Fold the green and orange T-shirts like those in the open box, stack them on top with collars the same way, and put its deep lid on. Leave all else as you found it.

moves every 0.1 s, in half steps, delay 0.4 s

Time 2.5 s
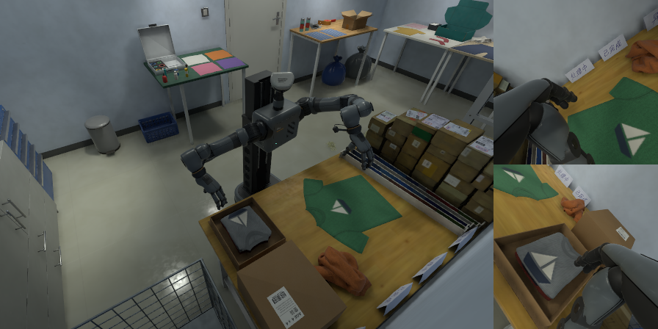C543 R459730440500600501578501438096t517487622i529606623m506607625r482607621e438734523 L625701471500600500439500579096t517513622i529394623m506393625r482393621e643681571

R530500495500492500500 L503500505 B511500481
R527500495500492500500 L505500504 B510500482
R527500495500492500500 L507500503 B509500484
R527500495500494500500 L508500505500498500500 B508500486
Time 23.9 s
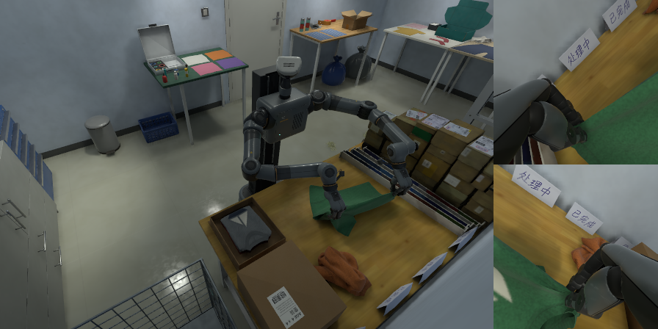C543 R602747428500600500535500406001t516535624i524551625m506553625r487548621e503712468 L687747461500600500464500593000t517465625i524449625m506450625r487453621e672693572

R508440483491496496500 L506440494491496496500
R508442483491496496500 L506444494491496496500
R510442482491496496500t504531487e506474494 L505442492490498495500
R510442482491496496500e506474494 L505442492491498494500
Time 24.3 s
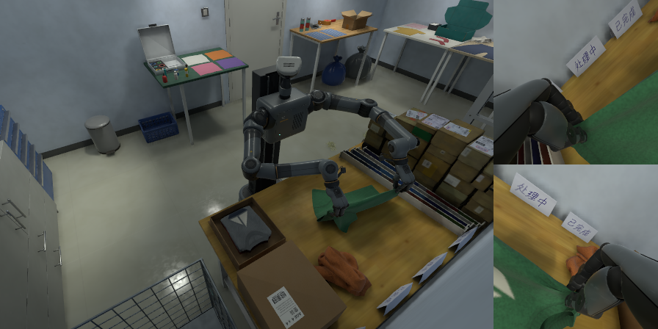C543 R603739426502600495537495407001t516535624i524551625m506553625r487548621e504710467 L687739460502600495463505593000t517465625i524449625m506450625r487453621e672689573

R510442482490496495500e510476494 L505442492491496496500
R509444480490496495500e508478495 L505444492491496496500
R511442479491496496500 L506444491491496496500
R512444481490496495500 L506442491490496495500
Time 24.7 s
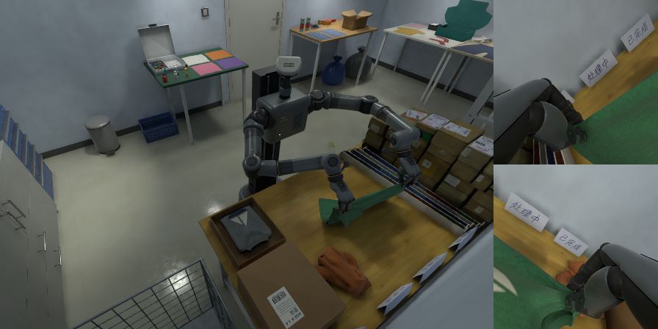C543 R605726422505599489540488409001t516535624i524551625m506553625r487548621e505705465 L689726458505599488461513591000t517465625i524449625m506450625r487453621e673685575

R512444481489496493500 L506442491489496493500
R511444479487498494500 L505442490487496494500
R511444479486498492500 L505446490487496494500
R512444478486496492500 L507446489487498494500
